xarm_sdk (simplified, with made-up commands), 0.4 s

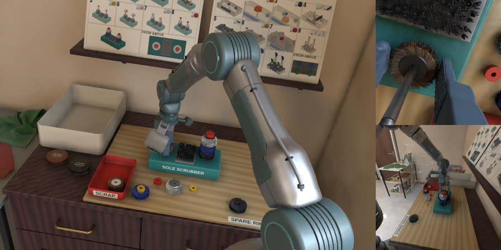R 611 281 82, 1 0 -100, -99 11 -1, 57. Camera -409 270 855, 84 -5 -54, 1 -99 11
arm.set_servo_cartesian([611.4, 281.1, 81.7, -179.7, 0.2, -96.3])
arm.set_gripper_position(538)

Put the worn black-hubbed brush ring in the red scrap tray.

arm.set_servo_cartesian([611.5, 281.0, 86.0, -179.6, 0.2, -96.3])
arm.set_gripper_position(439)
